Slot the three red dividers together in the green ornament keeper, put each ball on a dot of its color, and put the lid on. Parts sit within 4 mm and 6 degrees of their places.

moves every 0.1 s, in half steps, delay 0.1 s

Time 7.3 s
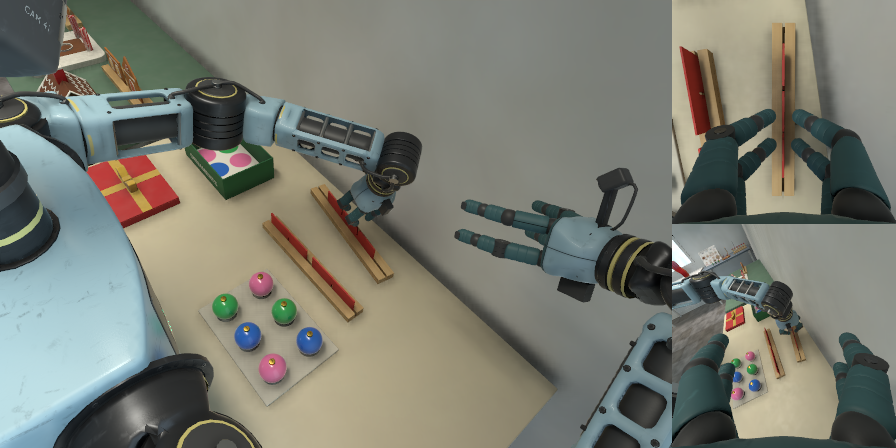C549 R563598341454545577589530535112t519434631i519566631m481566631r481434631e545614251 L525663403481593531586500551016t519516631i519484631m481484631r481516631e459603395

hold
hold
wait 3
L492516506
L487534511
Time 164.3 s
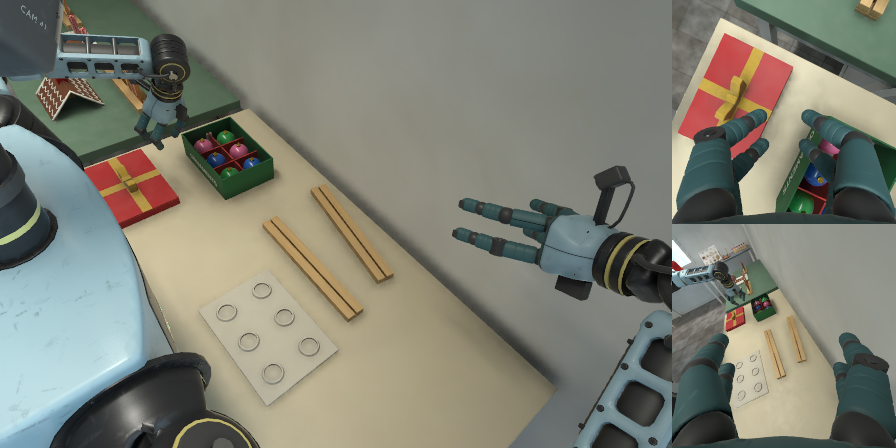C549 R562598342454545576589530535112t519434631i519566631m481566631r481434631e545614250 L411656447468593517545499589035t519526631i519475631m481475631r481525631e361594404

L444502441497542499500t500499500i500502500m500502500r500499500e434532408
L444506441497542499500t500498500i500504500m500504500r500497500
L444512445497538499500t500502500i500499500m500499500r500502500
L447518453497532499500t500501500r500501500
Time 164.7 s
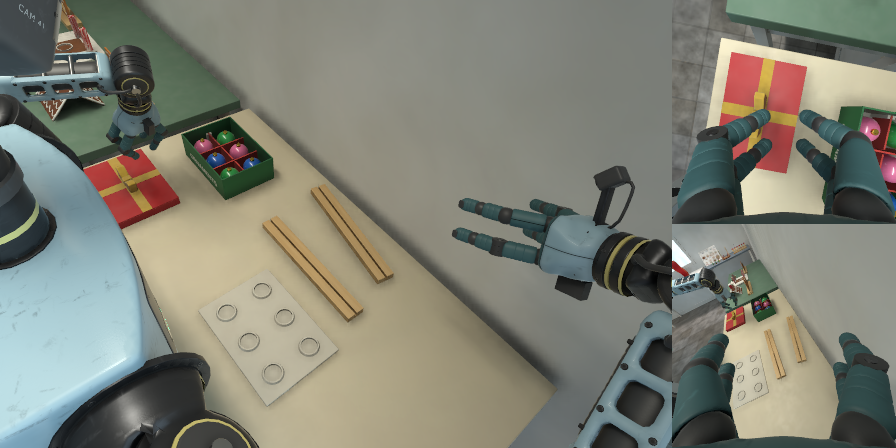C549 R562598342454545576589530535112t519434631i519566631m481566631r481434631e545614250 L402657438474594524566499575029t519523630i519479630m481479630r481522630e348600389

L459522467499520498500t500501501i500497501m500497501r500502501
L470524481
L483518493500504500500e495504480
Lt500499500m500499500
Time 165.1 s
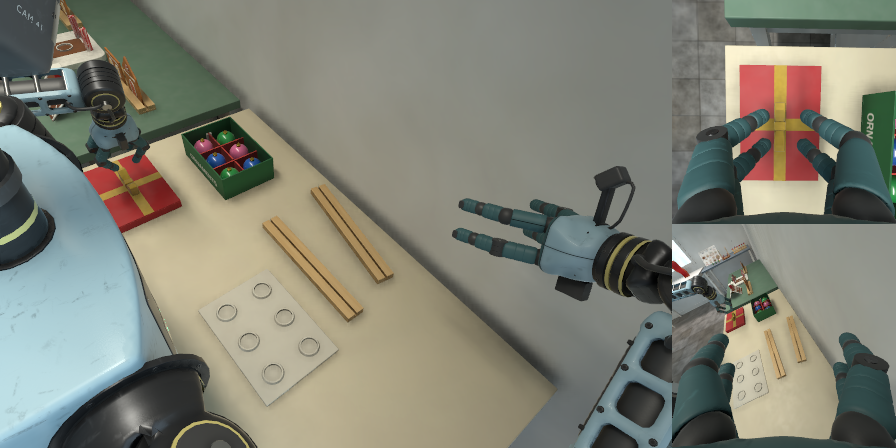C549 R562598341454545577589530535112t519434631i519566631m481566631r481434631e545614251 L394660431479594527577499564032t519524631i519477631m481477631r481523631e342600375

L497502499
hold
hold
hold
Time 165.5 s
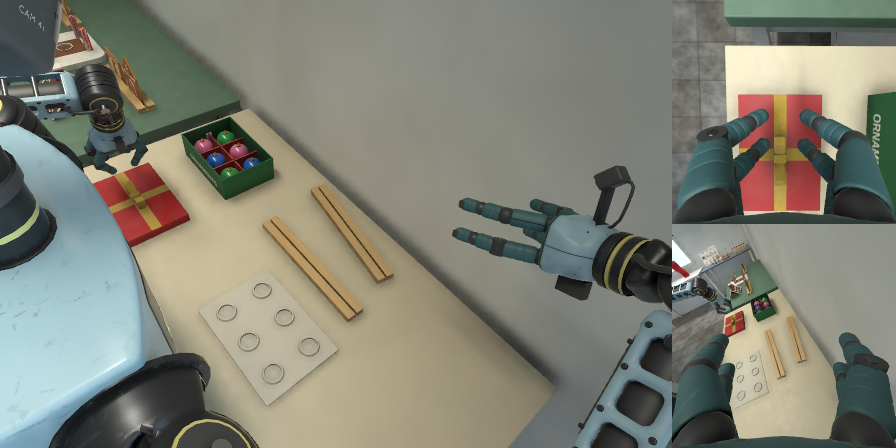C549 R562598342454545577589530535112t519434631i519566631m481566631r481434631e545614251 L393662431479594527577499564031t519524631i519476631m481476631r481523631e342600374

hold
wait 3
L504498494500486500500
L507496487500472500500
L511496486500460500500
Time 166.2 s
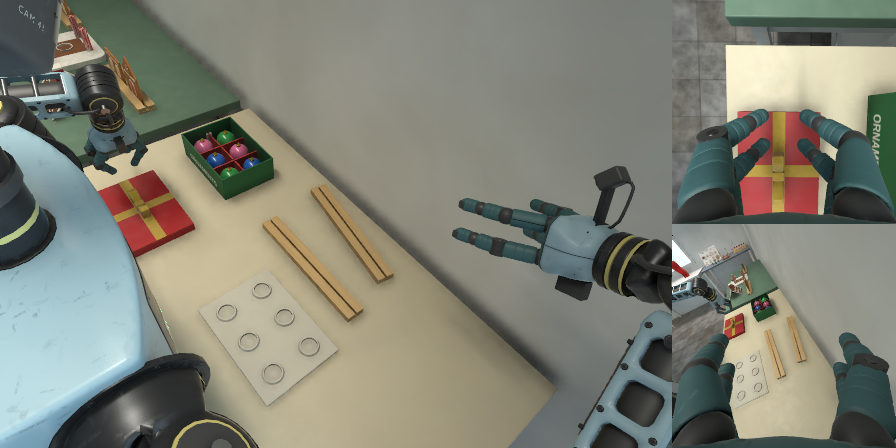C549 R562598342454545577589530535112t519434631i519566631m481566631r481434631e545614251 L393661431478594526576499565031t519524631i519476631m481476631r481523631e342600375

L510498488500454500500e516508537
L506498490500452500500e517512534
L504498491500452500500e515498535
L504498491500452500500e513486536
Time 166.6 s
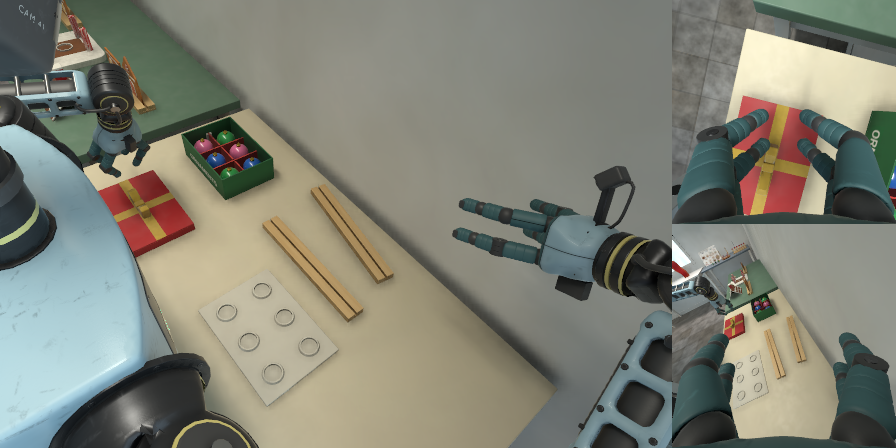C549 R562598342454545577589530535112t519434631i519566631m481566631r481434631e545614250 L395661429472594520557499582031t519524631i519476631m481476631r481523631e344601380

L504498491500452500500e515488535
L505498493500452500500e517506530
L505498493500452500500
L505498493500452500500
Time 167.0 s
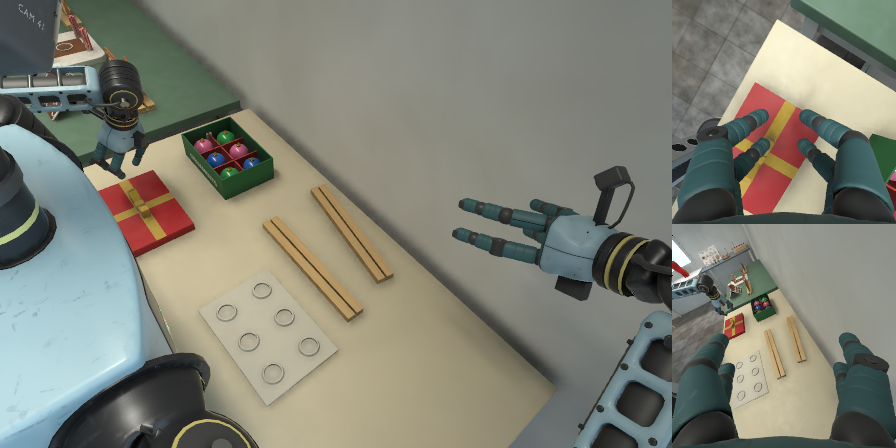C549 R562598342454545577589530535112t519434631i519566631m481566631r481434631e545614250 L396661428468594511531499595031t519524631i519476631m481476631r481523631e346600385

L504498491500452500500
L504498491500452500500
L504498491500452500500
L504498491500452500500e509506513
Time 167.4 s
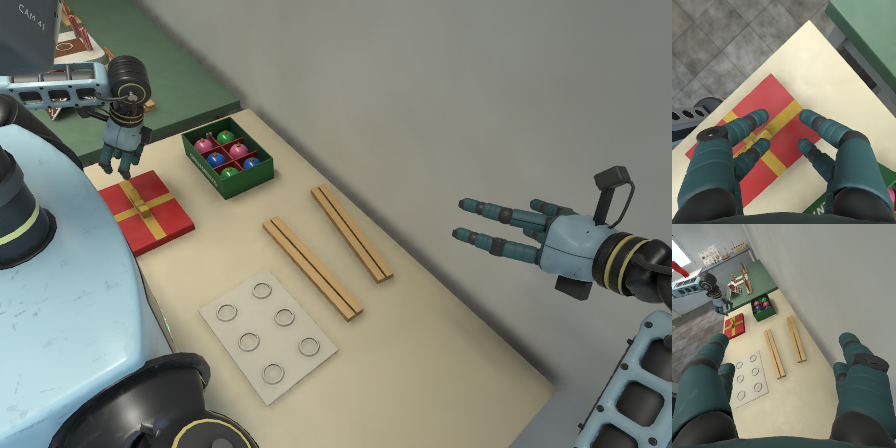C549 R562598342454545577589530535112t519434631i519566631m481566631r481434631e545614250 L397661426466594502503499600031t519524631i519476631m481476631r481523631e349601389

L504498491500452500500e508506512
L504498491500452500500e507506510
L504498491499452498500e506504508
L504498491499452498500e504506504
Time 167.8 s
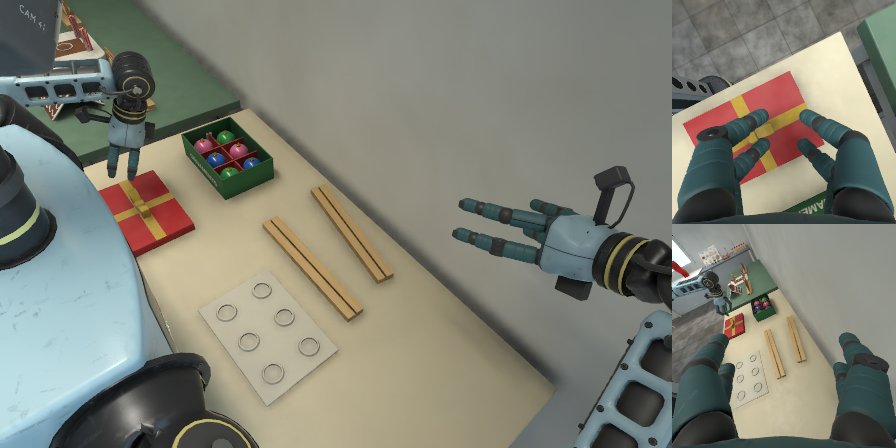C549 R562598342454545577589530535112t519434631i519566631m481566631r481434631e545614250 L398661425467594492474499597031t519524631i519476631m481476631r481523631e350602391

L503500492500452500500e504506504
L503500492500452500500
L503500492500452500500
L504498491500452500500
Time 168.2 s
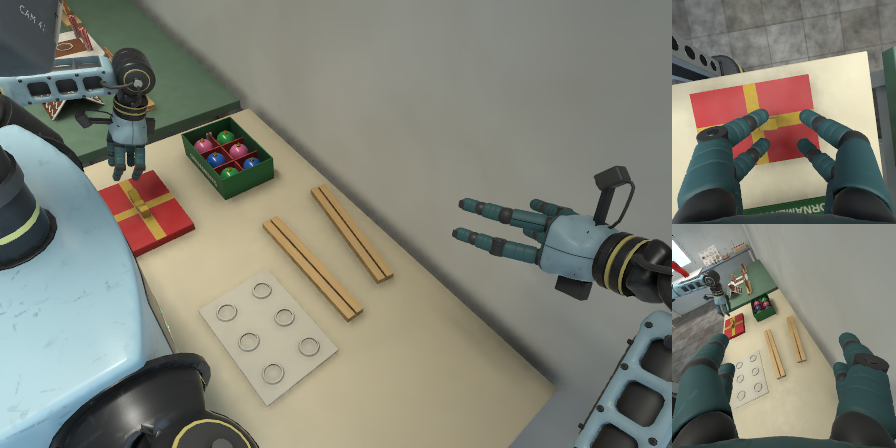C549 R562598342454545577589530535112t519434631i519566631m481566631r481434631e545614250 L398661423471594482448500585031t519524631i519476631m481476631r481523631e350603391

L504500491500452500500
L504500491500452500500e500510496
L503500492500452500500e497514490
L503500492500452500500
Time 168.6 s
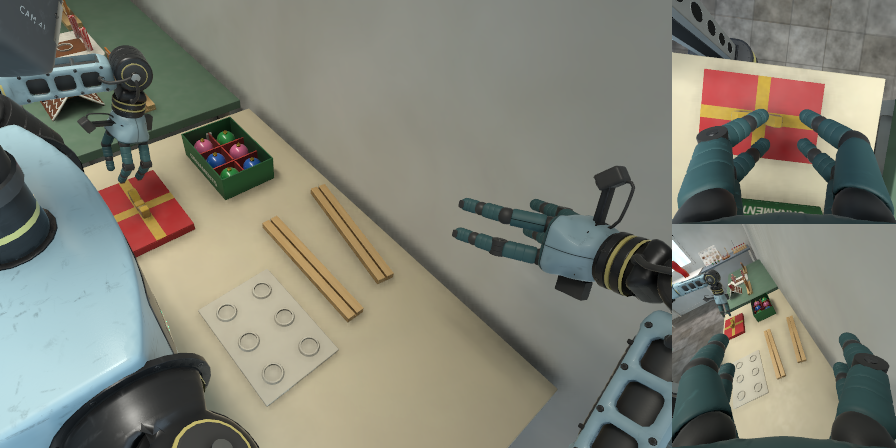C549 R562598342454545577589530535112t519434631i519566631m481566631r481434631e545614250 L400661422477594475426500567031t519524631i519476631m481476631r481523631e350603391

L502500490500452500500
L504500489500452500500
L504500489500452500500e495514485
L504500491500452500500e494516483
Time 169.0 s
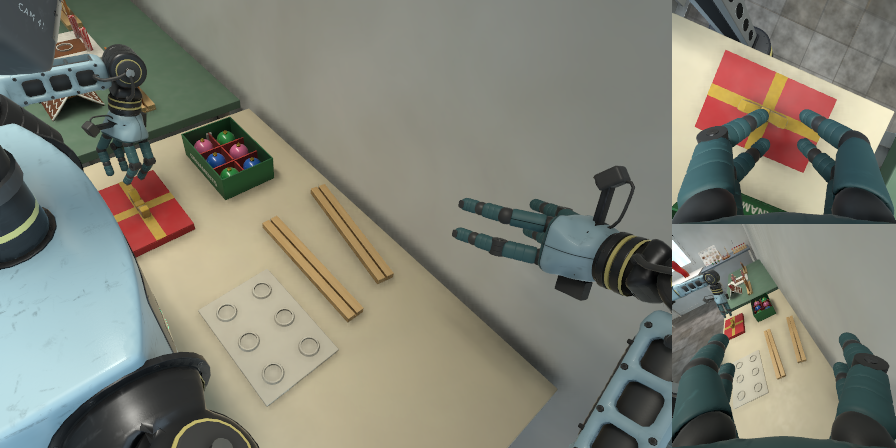C549 R562598342454545577589530535112t519434631i519566631m481566631r481434631e545614250 L400661421485594469410500543031t519524631i519476631m481476631r481523631e349605389

L503500492500452500500e495520480
L503500492500452500500
L504500489500452500500
L504500489502452499500
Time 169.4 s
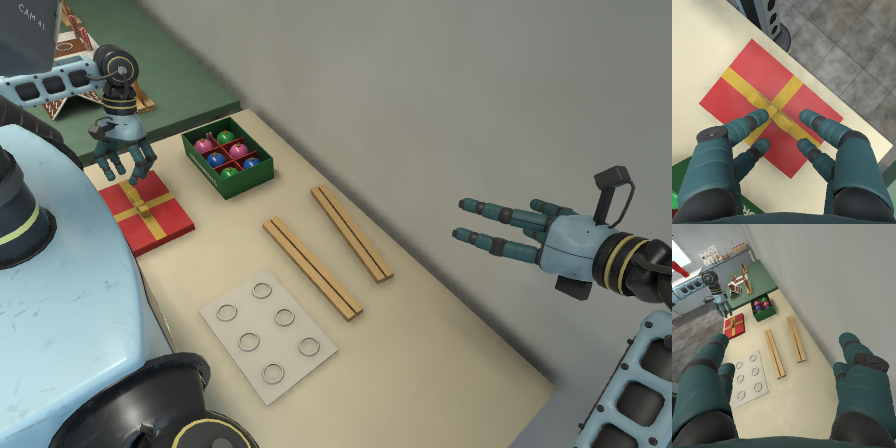C549 R562598342454545576589530535112t519434631i519566631m481566631r481434631e545614250 L401661419494594466401499515031t519524631i519476631m481476631r481523631e348608385

L504500489502452499500
L504500489500452500500e493518472
L504500489500452500500
L502500490500452500500
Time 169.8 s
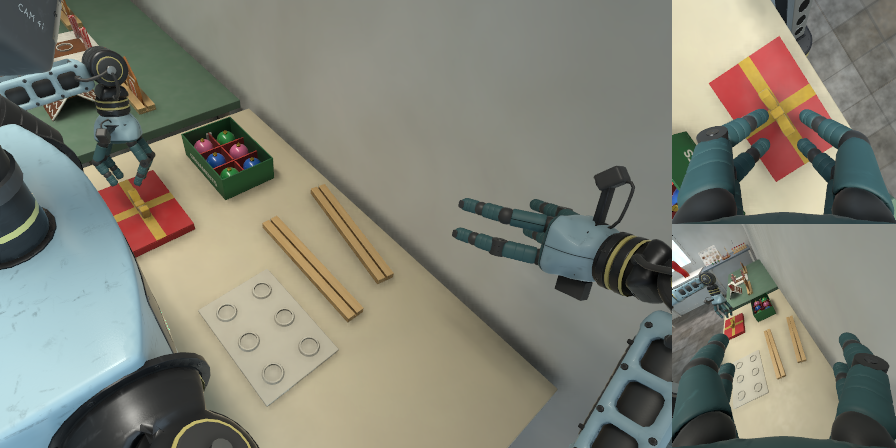C549 R562598342454545577589530535112t519434631i519566631m481566631r481434631e545614250 L402661418504594466401500486031t519524631i519476631m481476631r481523631e347610381

L502502490500452500500
L504502489499452498500e494516465
L503502487499452498500e499528462
L503502487502456499500e517568453
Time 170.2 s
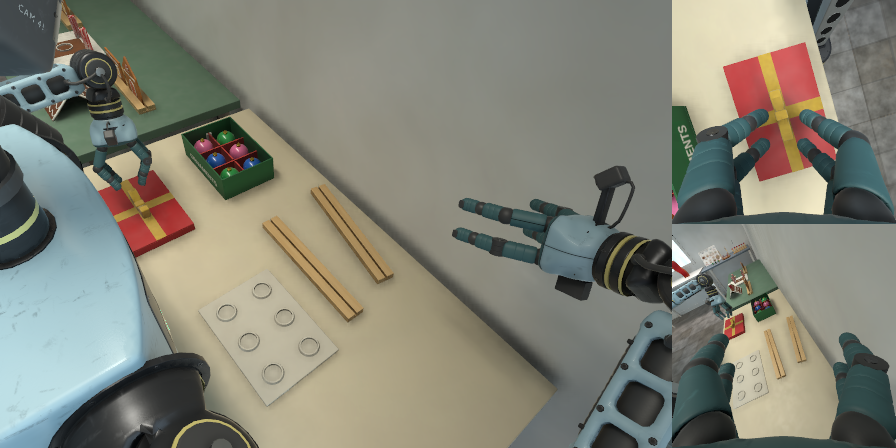C549 R562598342454545576589530535112t519434631i519566631m481566631r481434631e545614250 L403662416514594469409500458031t519524631i519476631m481476631r481523631e345613375

L503504487502462499500e563636446
L506504490500476500500e574634461
Le558588482
hold
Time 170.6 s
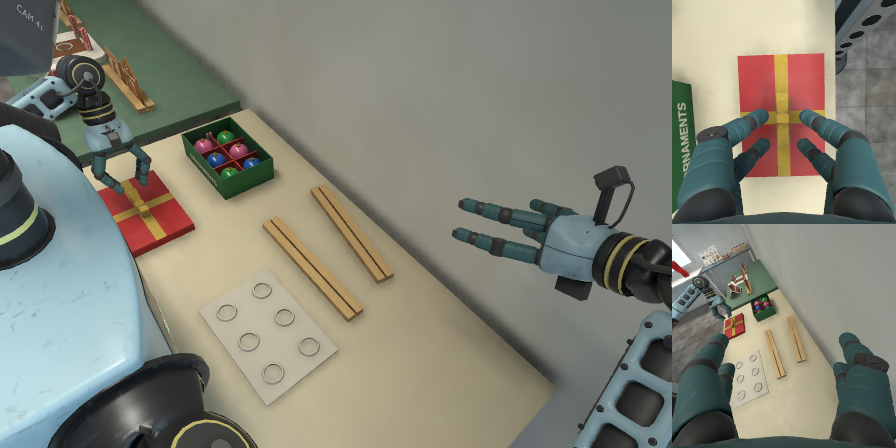C549 R562598342454546576589530535112t519434631i519566631m481566631r481434631e545614251 L403662415522594474421501438031t519524631i519476631m481476631r481523631e352630367

hold
hold
hold
hold
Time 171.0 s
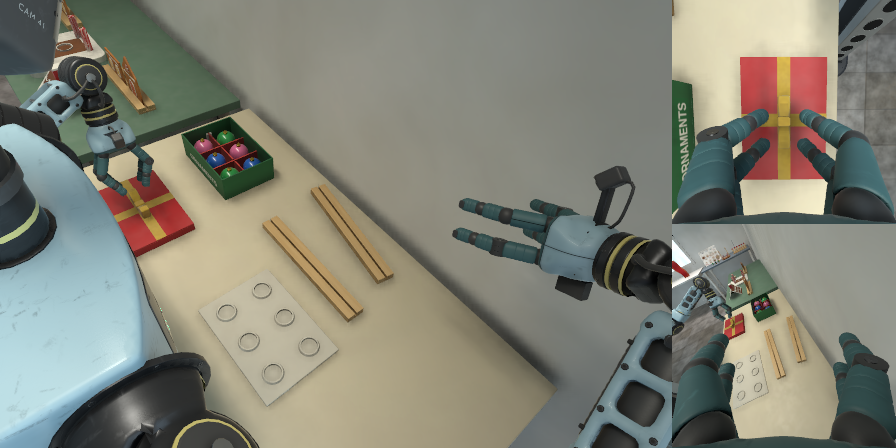C549 R562598342454545577589530535112t519434631i519566631m481566631r481434631e545614250 L404662414521594473422500437031t519524631i519476631m481476631r481523631e355634366

hold
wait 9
L496500502 B500498500
L496500504 B500496501
L494498510 B499494502
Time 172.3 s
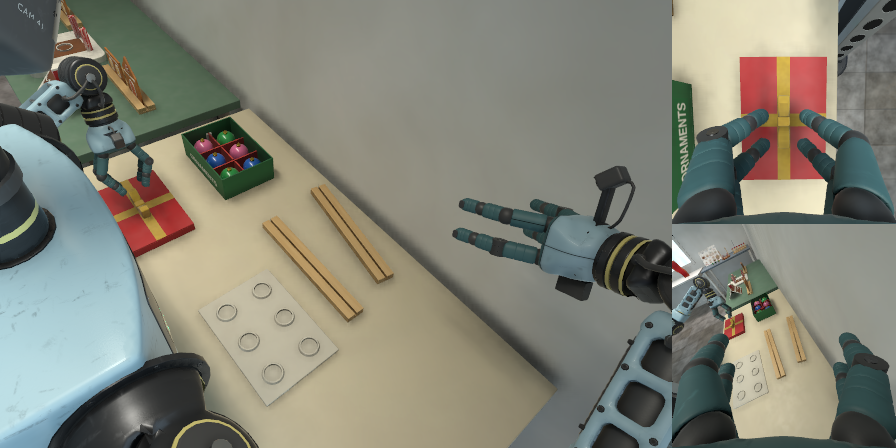C549 R562598341454546576589530535112t519434631i519566631m481566631r481434631e545613250 L404663415521594473422500437031t519524631i519476631m481476631r481523631e355634366

L493498513 B499492502
L489498519 B499490502
L488498521500502500500 B499488502
L488498526 B499487502
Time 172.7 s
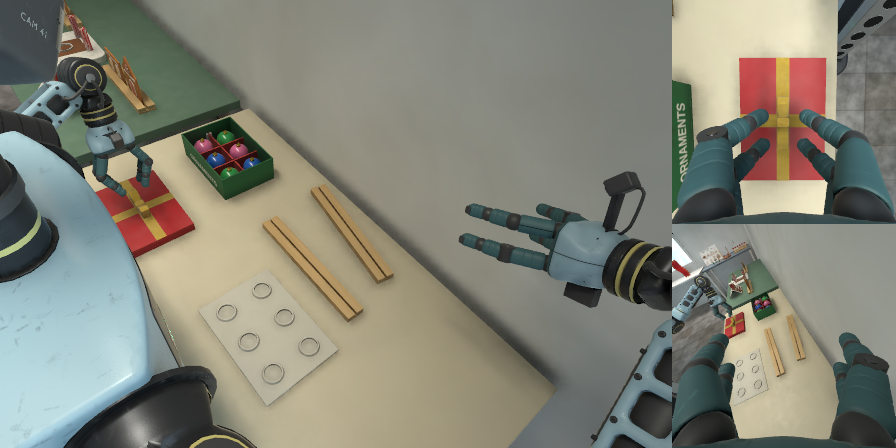C549 R564598339454546576589530536112t519434631i519566631m481566631r481434631e547613248 L404662414522594473422500437031t519524631i519476631m481476631r481523631e357633365

L487498527e502496521 B499486503
L486500530502502499500e504498521 B499485503
L484500530 B498484503
L485498532 B498484503
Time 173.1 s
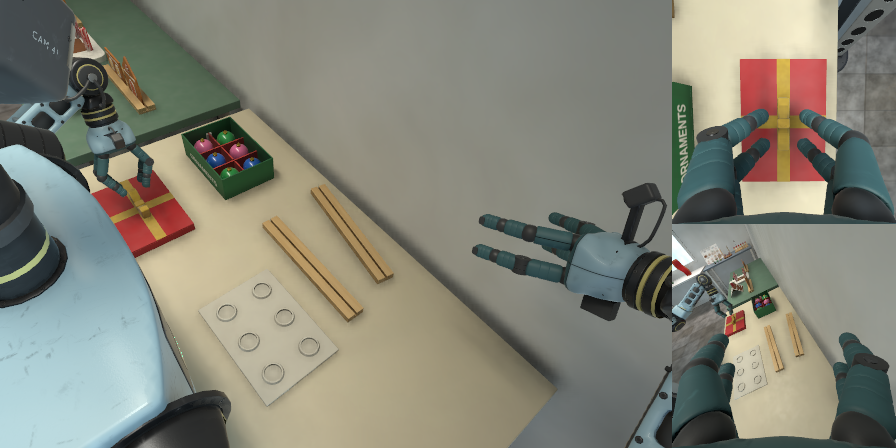C549 R567598335453546576588530536112t519434631i519566631m481566631r481434631e551614244 L405662414522594473422500437031t519524631i519476631m481476631r481523631e360632363

L482498531 B498484504
L483500533501502502500 B499484504
L483500533 B499485503
L487500531e504492525 B499486503
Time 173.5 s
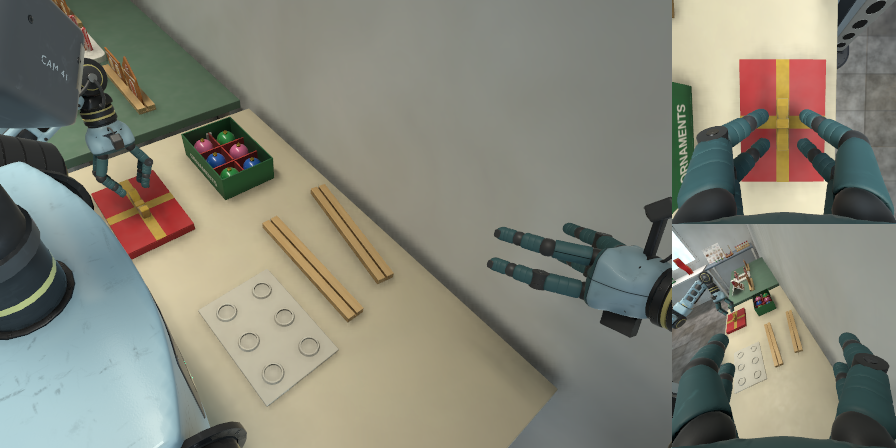C549 R571598331453545575588530537112t519434631i519566631m481566631r481434631e555614240 L404662414522594473422500437031t519524631i519476631m481476631r481523631e363630360

L486498530500502500500e506494521 B499486503
L486500525 B499487502
L487498522 B499489502
L489498519 B499491502
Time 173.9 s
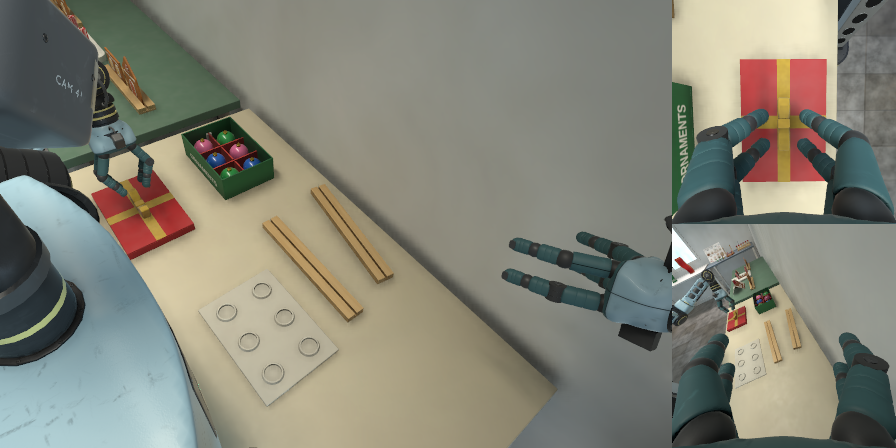C549 R574598327452545575588530538112t519434631i519566631m481566631r481434631e559614236 L405662414522594473422500437031t519524631i519476631m481476631r481523631e366628359

L491500518 B499492502
L493500513 B499494501
L495500507 B500496501
hold
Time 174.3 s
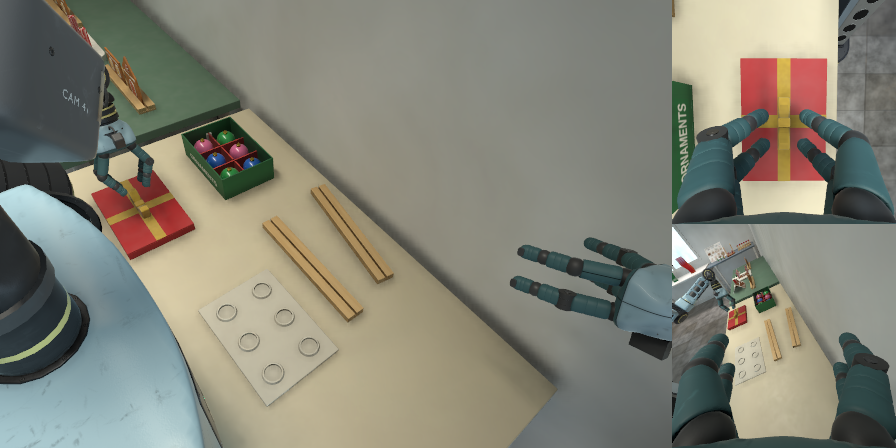C549 R575598325452545575587530538112t519434631i519566631m481566631r481434631e561613233 L405662414522594473422500437031t519524631i519476631m481476631r481523631e368627358

L498500501
hold
hold
hold
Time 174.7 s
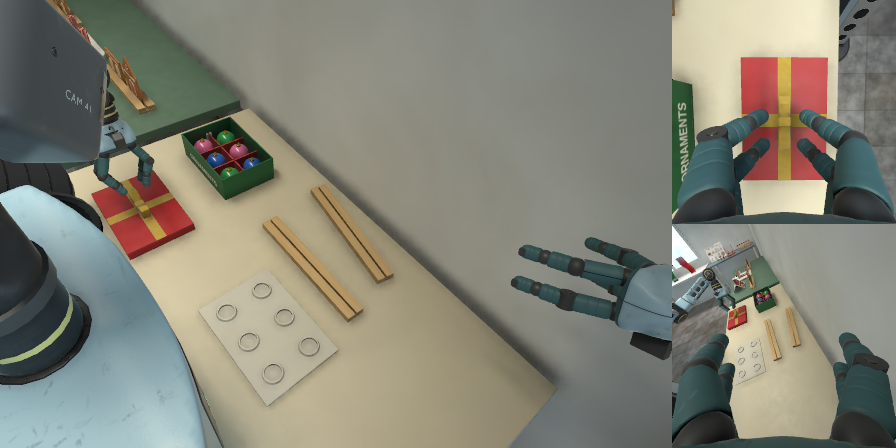C549 R575598325452546575587530539112t519434631i519566631m481566631r481434631e562613233 L404663415522594473422500437031t519524631i519476631m481476631r481523631e368627358

hold
L504516491e493494495
L509534487e487490488
L511550481e481484485
L513554480e481482485
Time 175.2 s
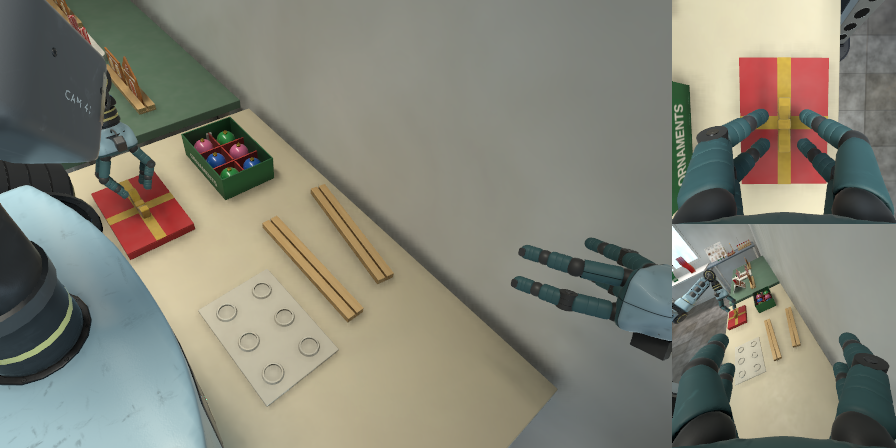C549 R575598325452545575587530539112t519434631i519566631m481566631r481434631e562613233 L405665414521594473422500437031t519524631i519476631m481476631r481523631e367626358

L511550481e485484487
L509538487e489488492
L504522491e494492496
hold
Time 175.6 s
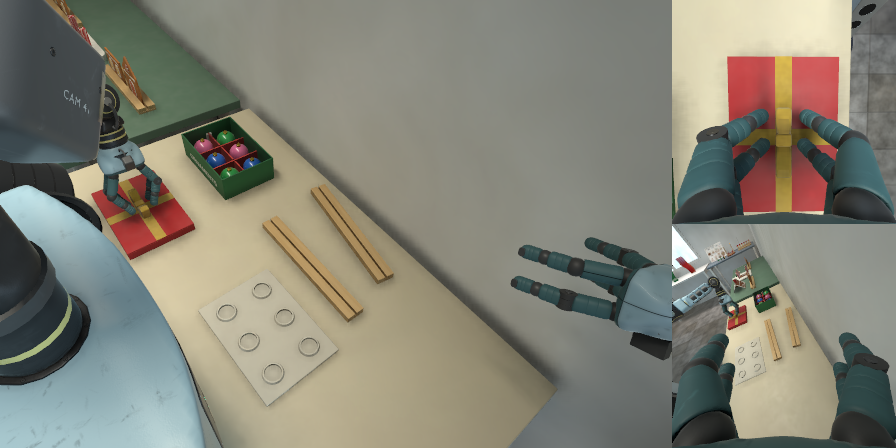C549 R575598325452545575587530539112t519434631i519566631m481566631r481434631e562613233 L407674411521594473422500437031t519524631i519476631m481476631r481523631e365623356

hold
Lt500495500i500506500m500505500r500494500
hold
Lt500495500i500506500m500505500
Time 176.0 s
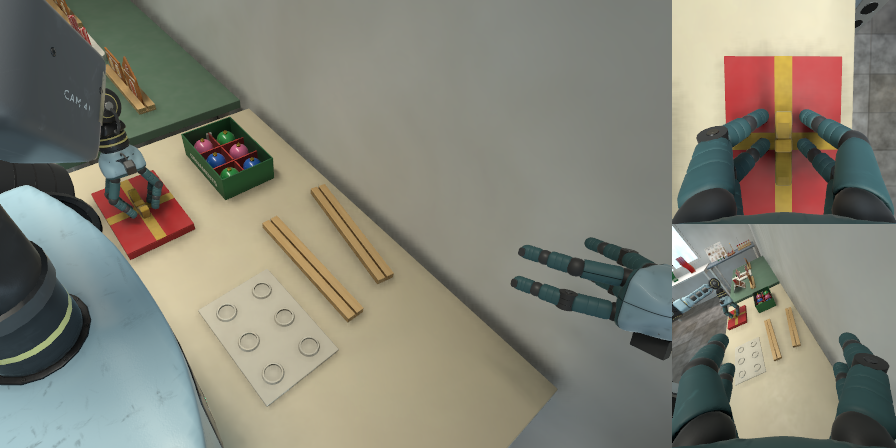C549 R575598325452545575587530539112t519434631i519566631m481566631r481434631e562613233 L407675411522594473422500437030t519523631i519477632m481477631r481523631e364623355

Lt500495500i500506500m500505500r500494500
Lt500495500i500506500m500505500r500494500
Lt500495500i500506500m500505500r500494500
Lt500495500i500501499m500501500r500500499
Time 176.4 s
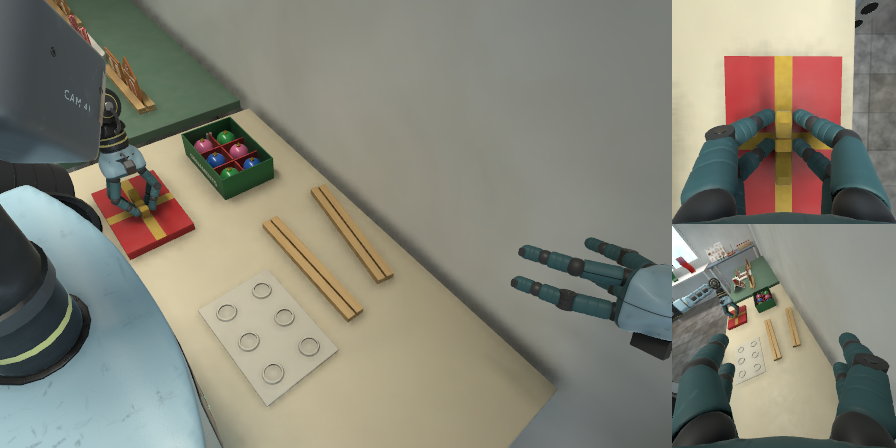C549 R575598325452545575587530539112t519434631i519566631m481566631r481434631e562613233 L407675411522594473422500437016t519516631i519484632m481483631r481516632e364623355

Lt500495498i500510496m500509497r500490496
Lt500489495i500520491m500518492r500481491
Lt500485492i500527486m500526487r500474487
Li500526487
Lm500524488
hold
Lt500486494
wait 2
L499480498e493486504
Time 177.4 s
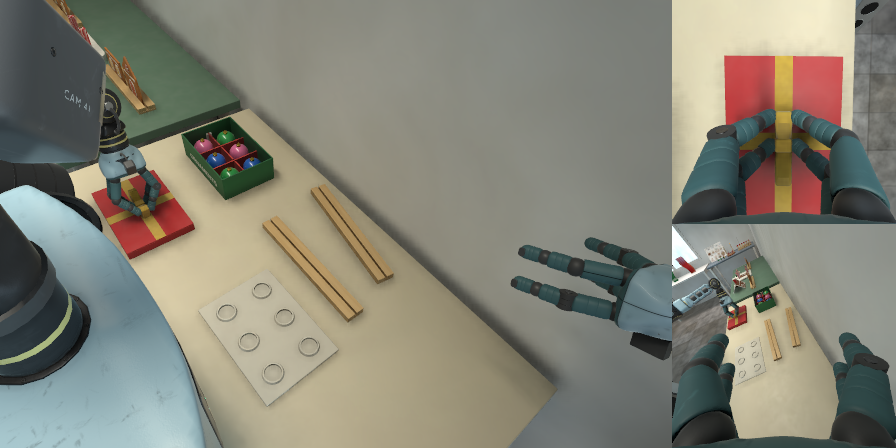C549 R575598325452546575587530539112t519434631i519566631m481566631r481434631e562613233 L407675411522594473422500437012t519514630i519485631m481484631r481515631e364623355

L500460500e486470507
L500436500e481454512
L504418504e480440519
L517406521e487428538
